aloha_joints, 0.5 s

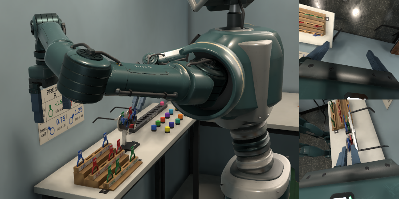R joints 81 71 -95 92 -47 65 -85, 446 -277 136, 0 71 -70, 100 0 1, 13. L joints 114 63 -96 109 -75 101 -133, 411 296 294, 0 0 -100, 0 100 0, 110. Torso joints 451. Base. Camera -220 1181 614, 37 -89 -27, -92 -38 -2
[1.988, 1.099, -1.675, 1.894, -1.302, 1.766, -2.329, 1.00, 1.406, 1.239, -1.659, 1.614, -0.819, 1.126, -1.482, 0.12, 0.451, 0.000, 0.000, 0.000]

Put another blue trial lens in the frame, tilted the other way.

[1.989, 1.099, -1.674, 1.895, -1.302, 1.766, -2.328, 1.00, 1.421, 1.256, -1.648, 1.609, -0.816, 1.160, -1.481, 0.12, 0.451, 0.000, 0.000, 0.000]
